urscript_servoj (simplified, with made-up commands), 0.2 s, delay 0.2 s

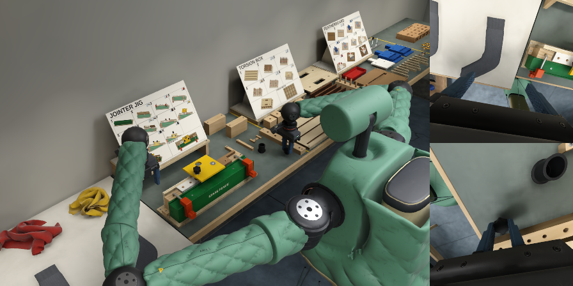R joints 79 73 -89 129 82 -84 -25, 575 -351 34, 0 1 -100, 99 -15 0, 28. L joints 104 77 -87 121 101 -103 44, 599 449 273, 0 0 -100, 0 -100 0, 110. Torso joints 631. Base. Camera -410 1044 1264, 60 -56 -58, -70 -72 -3
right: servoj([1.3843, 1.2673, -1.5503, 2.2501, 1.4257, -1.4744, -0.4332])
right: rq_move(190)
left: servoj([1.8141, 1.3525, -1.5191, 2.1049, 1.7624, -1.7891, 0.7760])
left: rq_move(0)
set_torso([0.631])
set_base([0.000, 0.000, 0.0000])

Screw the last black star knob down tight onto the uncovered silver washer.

right: servoj([1.4823, 1.2722, -1.5259, 2.2635, 1.5235, -1.5479, -0.4480])
right: rq_move(222)
left: servoj([1.8161, 1.3518, -1.5177, 2.1038, 1.7644, -1.7916, 0.7761])
set_torso([0.629])
set_base([0.000, 0.000, -0.0003])
